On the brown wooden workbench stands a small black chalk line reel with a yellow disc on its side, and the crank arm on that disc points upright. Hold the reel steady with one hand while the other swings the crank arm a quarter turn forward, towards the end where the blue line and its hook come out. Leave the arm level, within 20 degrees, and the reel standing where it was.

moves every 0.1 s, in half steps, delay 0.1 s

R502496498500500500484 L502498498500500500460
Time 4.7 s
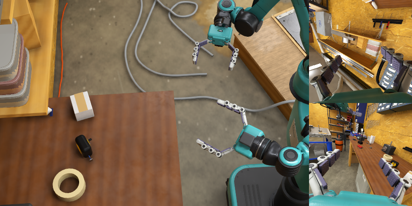C558 R539872516473507404404504527116e601791543 L527827435418507556450539422116e669785440

R486492493504504497500 L494508501491502504460
R461486481509508494500 L479526508478504511460
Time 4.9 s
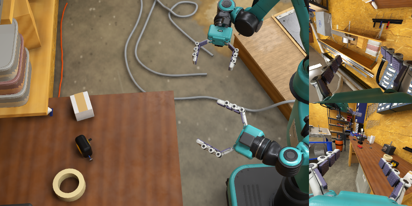C558 R539872516473507404404504527107e601791543 L527828435418507556450538422102e668785440

R435482470514512489500 L462544514465506517460
R415480462518514488500 L450558516459506519460
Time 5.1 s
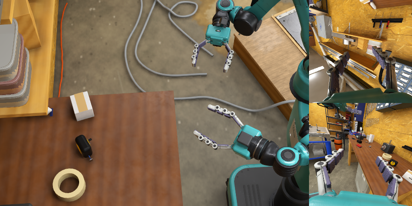C558 R534870514470512405405506530100e603789539 L524831437418509557447528420062e664783437

R404482458520516486500 L444566517457506519460
R399486457518518488500 L443568522455506519470
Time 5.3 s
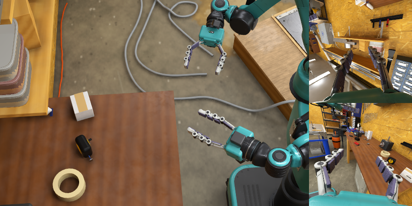C558 R525869510467519407406508534100e605787534 L519837438419511557445514418026e656781433

R399490457518518488500 L443568522455508519500
R399494457518518488500 L443566522455508519500
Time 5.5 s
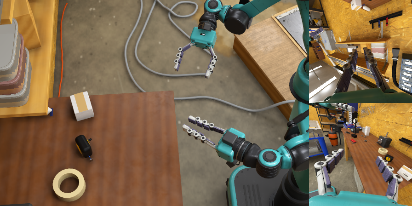C558 R516868506464525410409509539100e605786531 L514843440419513557442500418021e648780429

R399498457518518488500 L443566520457508519500
R399500457518518488500 L443566522457506519500
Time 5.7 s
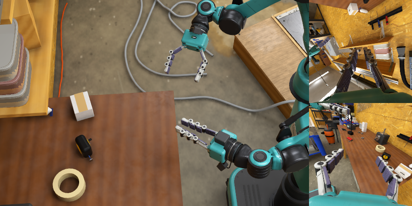C558 R507868503461531413411511544100e605786528 L508849442420516557441486421021e638779426

R400504459518518488500 L443566522457506519500
R400508459518518488500 L443566522455506517500
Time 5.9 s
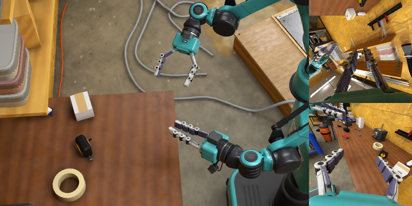C558 R498869499458537417413512549100e604786526 L503856444419518556441472424021e630780425

R400512459518518488500 L443566522455506517500
R400516459518518488500 L441566522455506517500
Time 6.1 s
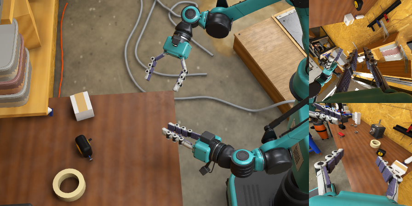C558 R490870495456543421416512553100e601787525 L498862446419521555441459430021e621781424

R402518459518518488500 L441566522457508519500
R402522459518518488500 L441564522457508519500
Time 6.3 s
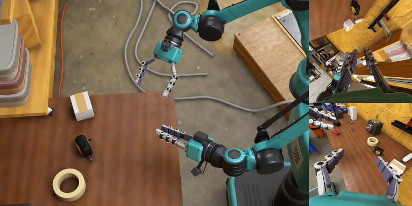C558 R481872492454549426419512558100e598788523 L492868448419524554443447438021e613783423

R402526459518518488500 L442564524457508519500
R404530460518518488500 L441564522455506519500
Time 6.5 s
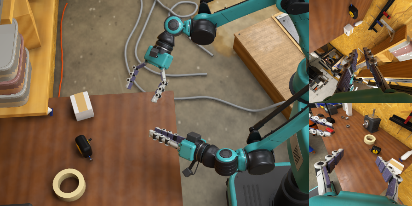C558 R472875488453555431423512562100e593791521 L487874450419525553445436446021e605786423

R406532460518518488500 L440564525455506519500
R406536462518518488500 L439562523457506519500
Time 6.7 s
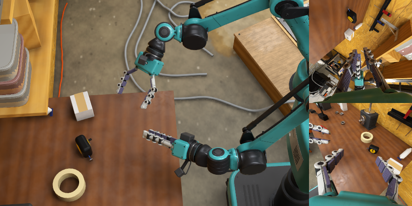C558 R464878485452560436426512567100e588793519 L482880452418527551449426457021e598790424

R406540462518518488500 L439562523457506519500
R408544462518516488500 L439562523457506519500
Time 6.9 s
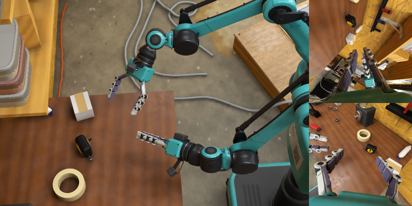C558 R455881482452566442430511571100e583797517 L476885454417529549452418468021e592793425

R411550463518516488500 L438560525457506519500
R415554464518516488500 L436560525457506519500
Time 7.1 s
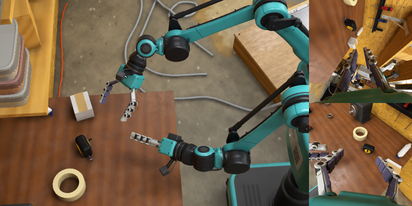C558 R447885478452570448434510574100e577802514 L470891456417530546457412480021e585798427

R417560466520518490500 L436558525457508519500
R422566467520518490500 L436556525455508519500
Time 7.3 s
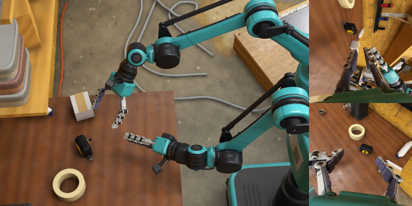C558 R440891475452575454438508578100e571808511 L464896459416531544462408492021e580803429

R430574469518518488500 L434552526455506519500
R438582474518516488500 L432550528457506519500
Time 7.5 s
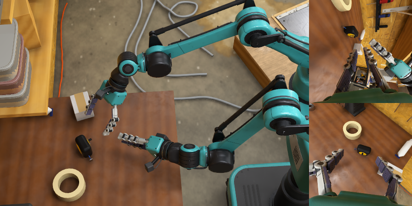C558 R433897472453579461442506581100e565816508 L458901461415532542468406506021e575807431

R453580479518516488500 L436542527457506519500
R467568486518516488500 L447530521457506519500
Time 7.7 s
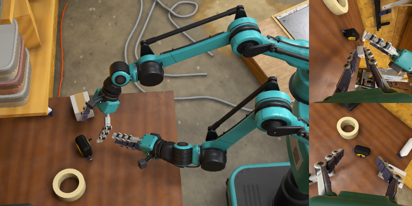C558 R428905470455583467446503584100e560824505 L452906463414532539473405519021e571812433

R484544491514514491500 L466516513466506515500
L487504505479502508500
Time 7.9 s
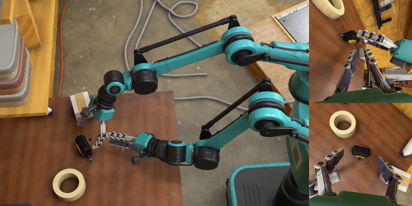C558 R426910469456586473450501586100e557830503 L448908465413532537479407531021e569815434

R502504500 L498498502
hold
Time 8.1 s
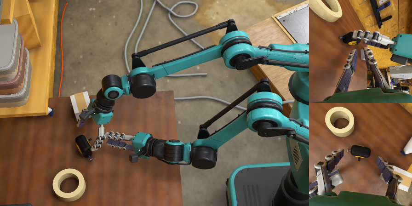C558 R426911469457587475451500587100e557831502 L448909465413532536480408534021e569816435

hold
R502498500
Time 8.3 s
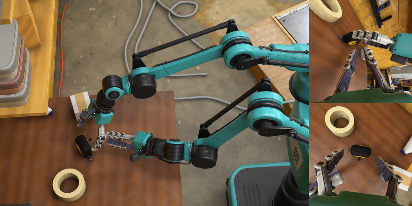C558 R426911469456587475451500587100e557831502 L448908465412532536480408534021e569816435

hold
hold
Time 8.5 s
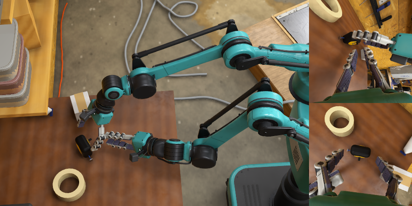C558 R426911469456587475451500587100e557831502 L447909465412532536480408534021e569816435

L504494499
hold
hold
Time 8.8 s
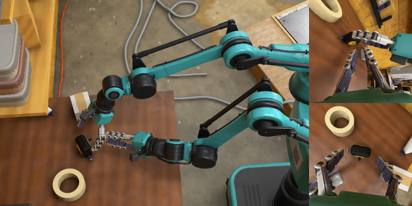C558 R426911469456587475451500587100e557831502 L448908465412532536480408534021e569815435

hold
R493516497 L476516505500502502500
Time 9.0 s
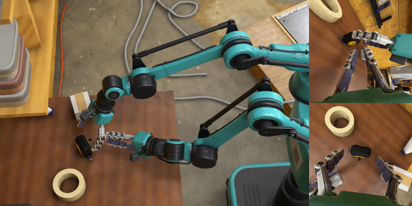C558 R426911469456587475451500587100e557831502 L448908465412532536480408534021e569815435

R486534493500502500500 L455536511
R480548490 L444540516
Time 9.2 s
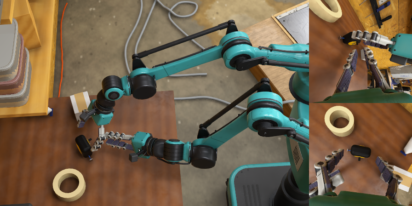C558 R425913469456587475451500587100e556834502 L445911466413532537481408534021e566819435

R477546488 L450530516
R484534491 L464512513
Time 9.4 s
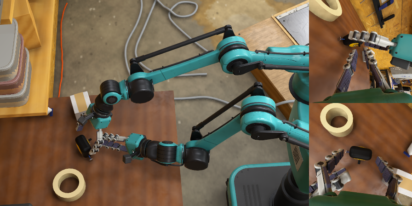C558 R422918468457587476452500588100e554839501 L439915467413532537481408534021e564824436

R490522492 L476504511
L487500507
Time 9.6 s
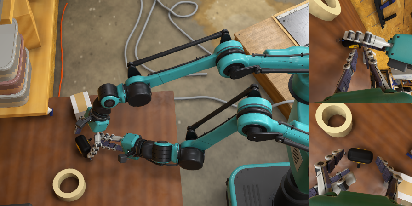C558 R421921467456587476452500588100e553843501 L437915468413532537481408534021e563826436

R500504498
hold
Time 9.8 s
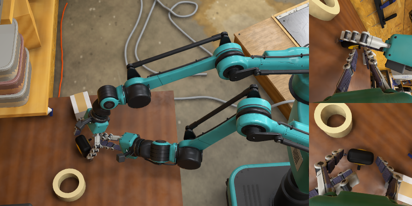C558 R421922467456587476452500588100e552844501 L436916469413532537481408534021e562826436

hold
hold
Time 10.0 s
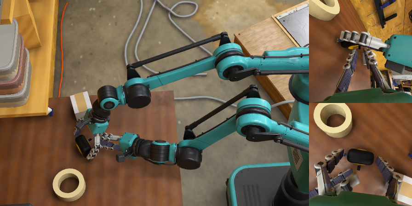C558 R421922467456587476452500588100e552844501 L436916469413532537481408534021e562826436

hold
hold
R502494500
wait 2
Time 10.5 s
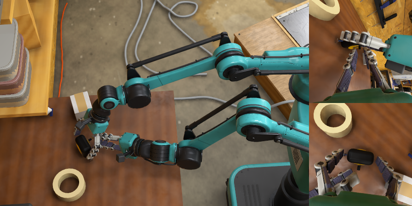C558 R421922467456587476452500588100e552844501 L436916469413532537481408534021e562826436

R504494501
hold
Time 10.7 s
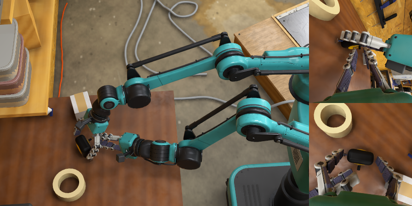C558 R421921467456587476452500588100e552844501 L436916469413532537481408534021e562826436

hold
hold
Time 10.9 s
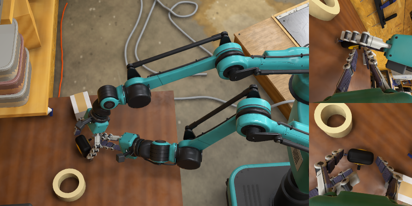C558 R421921467456587476452500588100e552844501 L436916469413532537481408534021e562826436

R502498500500500500466 L496500503
R502500500 L489504506
L486506509
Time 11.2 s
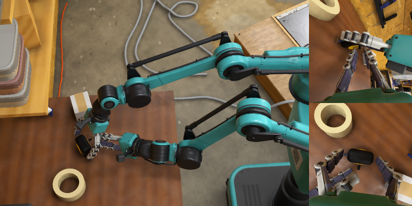C558 R421921467456587476452500588098e552844501 L435916469413532537481408534021e562827437

L484504509
L487502507
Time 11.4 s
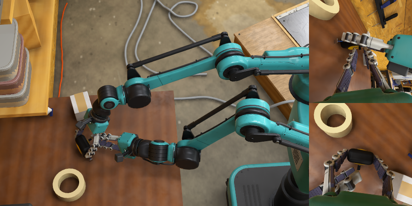C558 R421922467456587476452500588075e552844501 L434917470413532537481408534021e561829437

L489500504
R502498500
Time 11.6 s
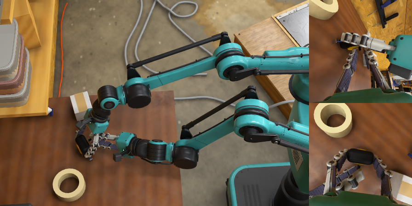C558 R421922467456587476452500588074e552844501 L432917470413532537481408534021e561830437

hold
hold
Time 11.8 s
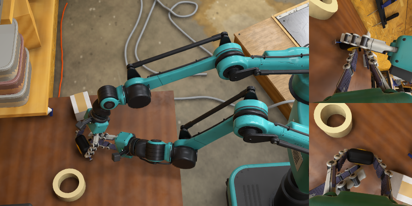C558 R421922467456587476452500588074e552844501 L432917470413532537481408534021e560830437

L502498500500500500479
hold
L505498495
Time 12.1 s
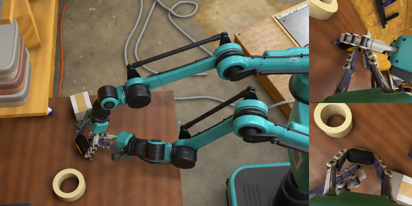C558 R421922467456587476452500588074e552844501 L432917470413532537481408534021e560830437

L508500490
L511502485
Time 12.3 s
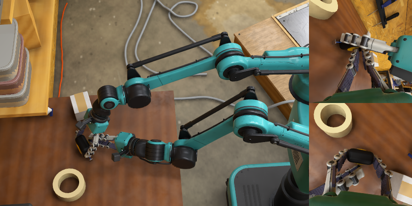C558 R421922467456587476452500588074e552844501 L432918470413532537481408534007e560830437

L514508479
R500498502502498500500 L514514479
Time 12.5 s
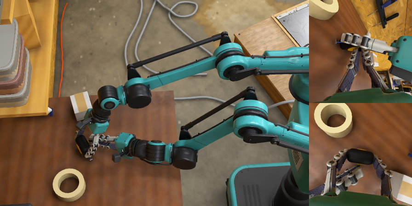C558 R421922467456587476452500588074e552844501 L432918469412531537481408534007e560830436

L512520481
L510524488
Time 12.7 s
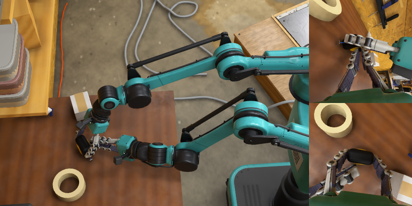C558 R421922467456587476452500588074e552845501 L434919467412531537482408533006e560831435

L506528491
R500498500 L503524495
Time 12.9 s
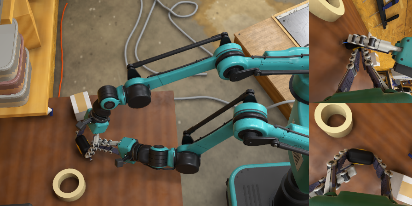C558 R421922467457587476451500587074e552845501 L434921466412531537482408533007e559832435

L502516500
R502498500 L502510500
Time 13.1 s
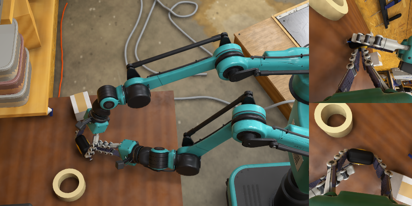C558 R421922467457587476451500587074e552845501 L434923466412531537481408533006e559833435

hold
hold
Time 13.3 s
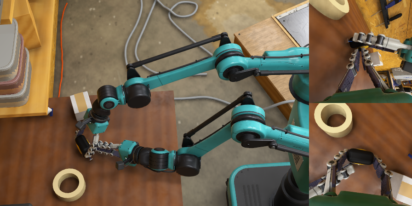C558 R421922467457587476451500587074e552845501 L434924465412531537482408533006e558834435

hold
hold
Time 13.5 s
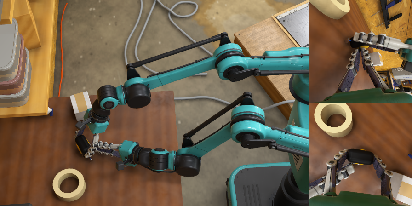C558 R421922467457587476451500587074e552845501 L434924465412531537481408533006e558834435

R502498500500500500526 L502498500500500498511
L504498499
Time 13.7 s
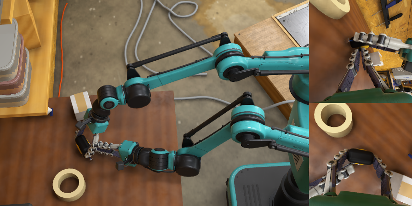C558 R421922467457587476451500587074e552845501 L434924466412531537481408533006e558834435

L511496496
R504492501 L521492492
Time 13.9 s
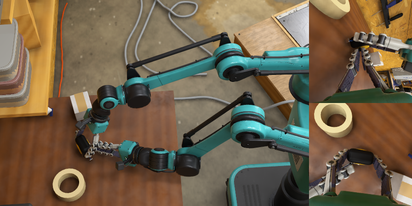C558 R421922467457587476451500587092e552845501 L435924465413532537481408533017e559834435

R513476505 L540478484
R525456511 L559464478
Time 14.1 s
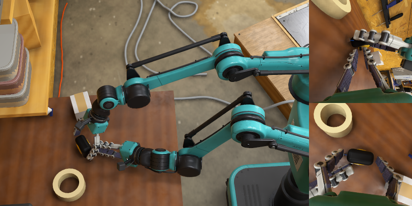C558 R421921467457587476451500587101e553843501 L437924464413532537480408533017e560831434

R537432519 L578448470
R546412523 L587438466
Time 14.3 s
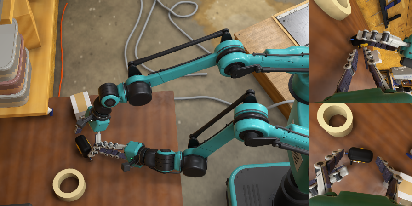C558 R424916468457587476451500587101e555837502 L443920462413532537480408533017e562826433

R550402526 L587432466
R548406525 L578432470
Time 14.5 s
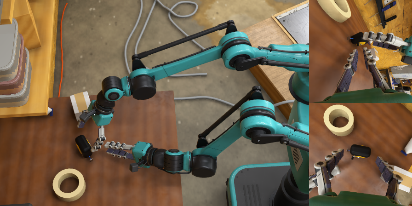C558 R428908471456587476451500587101e559827503 L451914459413532537480408533017e566819431

R532434518 L551452479
R516466509 L524474489
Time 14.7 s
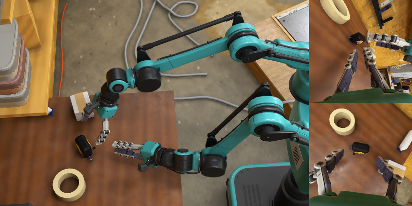C558 R432901472456587476451500587101e562821504 L457909456413532537480408534017e570813430

hold
R500498500
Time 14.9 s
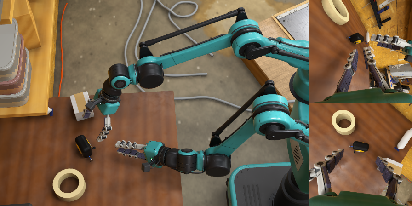C558 R432900473457587476451500587101e563820504 L457908456413532537480408533017e571812430

hold
hold
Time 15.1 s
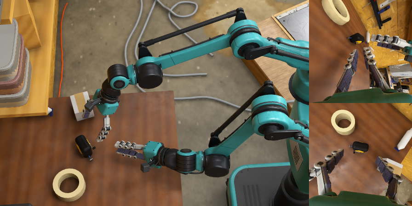C558 R432900473457587476451500587101e563820504 L457909456413532537480408533017e571812430

hold
R504496499 L504496501
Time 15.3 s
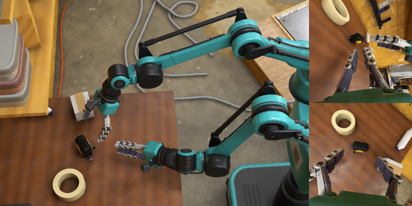C558 R432900473457587476451500587101e563820504 L457908456413532537480408533017e571812430

R504496499 L504496501
hold
